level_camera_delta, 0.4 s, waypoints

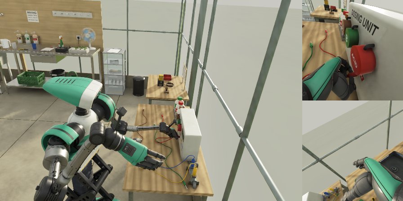R 22 527 624, 48 56 67, 73 16 -67, 96, tips 15 -12 123, 21 106 124, 4 106 125, -13 107 122, -28 104 102. L 273 1047 1391, 67 73 -15, -3 -18 -98, 0, tips 14 -38 104, 18 -60 108, 6 -46 63, -10 -44 56, -22 -42 51. Base. Camera 1111, 2 45 89, 100 -5 0

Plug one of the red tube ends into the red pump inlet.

R501500500 L496501500500501500499t508474481i507531476m500500500r500500500l500500500 B500500500
